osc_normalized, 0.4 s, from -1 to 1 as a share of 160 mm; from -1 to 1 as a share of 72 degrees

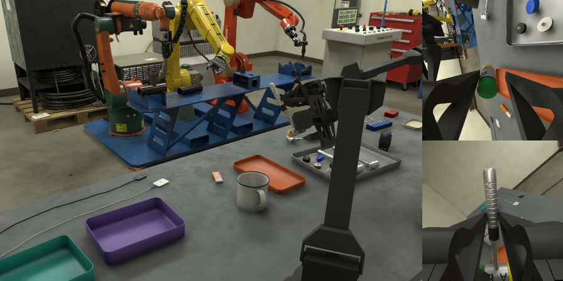R 491 5 224, 27 96 -10, 76 -28 -58, 15. L 405 10 148, 75 -25 -62, -56 25 -79, 37. Camera -165 997 582, 64 -66 -39, -72 -70 1

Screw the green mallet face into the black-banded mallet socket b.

[0.001, 0.000, 0.002, 0.000, 0.000, 0.000, 0.84, -0.009, 0.024, 0.044, -0.007, -0.002, 0.003, -0.11]
